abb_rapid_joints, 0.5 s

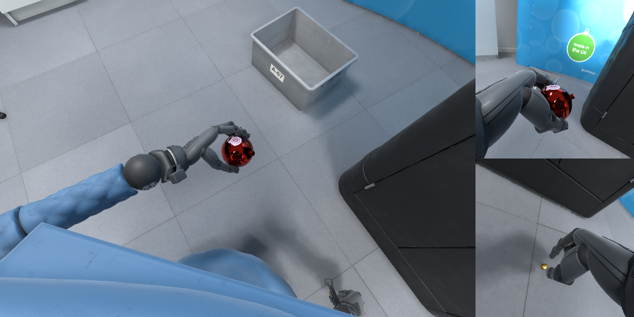R joints 5 4 2 48 -59 -26 123, 233 -356 47, -6 14 -99, 34 -93 -16, 9, tips 16 28 123, 25 65 125, 6 44 75, -13 40 67. L joints 16 37 -36 118 16 -17 65, 505 71 437, 11 -80 -59, -99 -2 -16, 71, tips 17 -7 123, 28 -93 125, 6 -95 124, -16 -89 121. Torso joints 9. Head 15 69. Camera 294 15 969, 35 9 -93, 26 -97 0
T_ROB_R: MoveAbsJ [4.7,3.7,1.8,47.8,-58.5,-26.3,123.4], vmax, fine, tool0;
T_ROB_R: g_MoveTo 9.4;
T_ROB_R: Set_thumb [16.5,28.3,123.3];
T_ROB_R: Set_index [25.1,64.8,125.0];
T_ROB_R: Set_middle [5.6,43.7,74.7];
T_ROB_R: Set_ring [-13.1,40.2,66.6];
T_ROB_L: MoveAbsJ [16.3,37.2,-36.1,117.6,15.7,-16.8,64.7], vmax, fine, tool0;
T_ROB_L: g_MoveTo 70.8;
T_ROB_L: Set_thumb [16.9,-6.6,123.4];
T_ROB_L: Set_index [27.8,-93.2,124.8];
T_ROB_L: Set_middle [5.6,-94.8,124.4];
T_ROB_L: Set_ring [-16.3,-88.6,121.1];
Set_torso [9.3];
Set_head [14.9,68.8];

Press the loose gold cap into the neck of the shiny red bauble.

T_ROB_R: MoveAbsJ [6.9,-1.0,9.1,47.3,-55.1,-32.4,131.8], vmax, fine, tool0;
T_ROB_R: g_MoveTo 9.6;
T_ROB_R: Set_thumb [16.6,28.1,123.4];
T_ROB_R: Set_index [25.0,64.8,124.9];
T_ROB_R: Set_middle [5.6,43.7,74.9];
T_ROB_R: Set_ring [-13.5,40.1,66.7];
T_ROB_L: g_MoveTo 56.2;
T_ROB_L: Set_thumb [21.0,-43.8,116.4];
T_ROB_L: Set_index [25.9,-67.9,124.6];
T_ROB_L: Set_middle [4.6,-81.8,123.4];
T_ROB_L: Set_ring [-16.6,-88.7,121.1];
Set_head [14.8,68.7];
